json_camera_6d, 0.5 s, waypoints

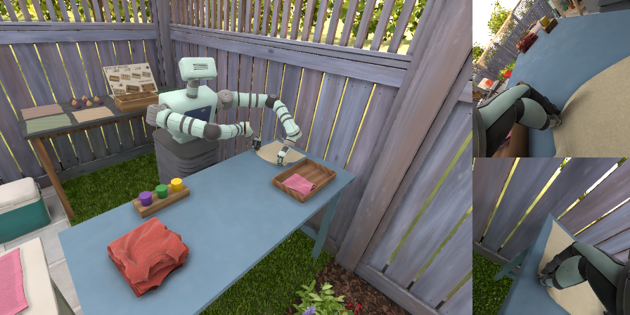R 131 -57 1536, 0 84 54, 89 -24 38, 0, tips 12 28 106, 18 40 105, 3 39 106. L 262 38 1397, -4 85 53, 59 -41 70, 0, tips 13 -33 105, 18 -43 106, 3 -42 106. Base. Camera 775, 4 -85 -53
{"right": {"position": [0.131, -0.057, 1.536], "rotation": [-0.452, -0.487, 0.747, 0.892, -0.243, 0.381], "gripper": 0.000, "thumb": [0.012, 0.028, 0.106], "index": [0.018, 0.040, 0.105], "middle": [0.003, 0.039, 0.106]}, "left": {"position": [0.262, 0.038, 1.397], "rotation": [-0.806, -0.345, 0.481, 0.590, -0.407, 0.697], "gripper": 0.000, "thumb": [0.013, -0.033, 0.105], "index": [0.018, -0.043, 0.106], "middle": [0.003, -0.042, 0.106]}, "base": [0.000, 0.000, 0.000]}

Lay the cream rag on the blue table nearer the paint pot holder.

{"right": {"position": [0.131, -0.069, 1.527], "rotation": [-0.452, -0.487, 0.747, 0.892, -0.245, 0.380], "gripper": 0.000, "thumb": [0.016, 0.062, 0.090], "index": [0.015, 0.023, 0.095], "middle": [0.004, 0.028, 0.099]}, "left": {"position": [0.262, 0.026, 1.387], "rotation": [-0.806, -0.347, 0.481, 0.591, -0.406, 0.697], "gripper": 0.000, "thumb": [0.017, -0.062, 0.090], "index": [0.015, -0.024, 0.096], "middle": [0.004, -0.031, 0.099]}, "base": [0.000, 0.000, 0.000]}
